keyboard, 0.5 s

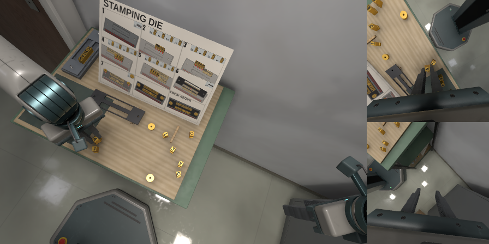R 345 512 -33, -1 100 1, 98 0 18, 50. L -217 622 167, 0 100 -1, -76 0 -65, 15. Base. Camera 717, 10 94 34, 99 -10 0

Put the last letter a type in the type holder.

L> a38 r5 w140 i1 e12 l1 x15
